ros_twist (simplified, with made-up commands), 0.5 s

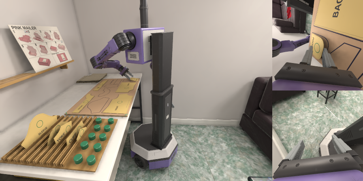R -79 -293 466, -65 14 -75, -1 98 19, 94. L 302 -70 846, -61 -36 -71, 61 36 -71, 34. Base. Camera -599 924 1286, 59 -70 -41, -78 -62 -7

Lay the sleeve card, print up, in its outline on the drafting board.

right_twist: {linear: {x: 0.000, y: 0.000, z: 0.000}, angular: {x: 0.00, y: 0.00, z: 0.00}}
right_gripper: {position: 0.094}
left_twist: {linear: {x: 0.028, y: 0.017, z: 0.062}, angular: {x: 0.00, y: 0.00, z: 0.00}}
left_gripper: {position: 0.034}
cmd_vel: {linear: {x: 0.000, y: 0.000}, angular: {z: 0.000}}
